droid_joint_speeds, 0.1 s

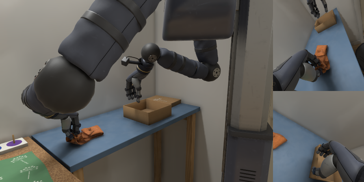R joints -14 18 -42 133 -34 -102 71, 305 -152 127, -1 0 -100, 80 -60 0, 46, tips 14 16 124, 21 77 126, 4 77 126, -12 78 121, -28 80 110. L joints 28 31 -53 80 84 -56 -70, 455 88 34, 0 -12 -99, -2 99 -12, 2, tips 16 -42 121, 21 -59 125, 4 -59 124, -12 -57 122, -28 -59 110. Torso joints 843. Base. Camera -8 660 357, 34 -91 -22, -94 -34 -3

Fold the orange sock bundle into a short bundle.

[0.01, -0.01, 0.00, 0.00, 0.00, -0.01, -0.01, 0.52, 0.000, 0.000, 0.000, 0.000, 0.000, 0.000, 0.000, 0.000, 0.000, 0.000, 0.000, 0.000, 0.000, 0.000, 0.000, 0.31, 0.03, -0.33, 0.32, -0.33, -0.09, 0.70, 1.00, 0.000, 0.000, 0.000, 0.005, 0.016, -0.004, 0.000, 0.000, 0.000, 0.000, 0.000, 0.000, 0.000, 0.000, 0.000, -0.002, 0.000, 0.000, 0.00]
